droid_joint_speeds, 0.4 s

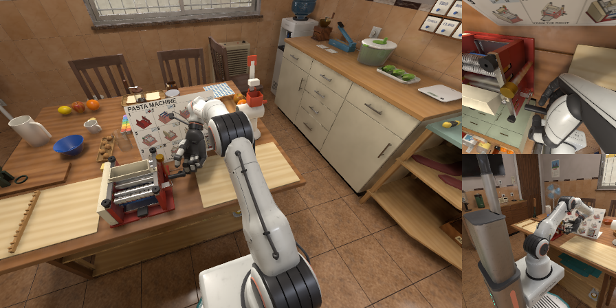R joints -4 54 63 -28 141 -22, 540 188 130, -87 50 0, -2 -3 -100, 14, tips 25 41 155, 24 92 157, 9 62 105, -14 57 94, -30 55 85. Torso joints 417. Base. Head -18 46. Camera 20 132 725, 66 -21 -72, -30 -95 0

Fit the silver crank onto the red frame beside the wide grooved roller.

[0.01, -0.51, 0.14, -0.25, -0.21, 0.02, 0.90, 0.000, 0.000, 0.000, 0.000, 0.000, 0.000, 0.000, 0.000, 0.000, 0.000, 0.000, 0.000, 0.000, 0.000, 0.000, 0.000, 0.000, 0.000, 0.000, 0.00, 0.00]
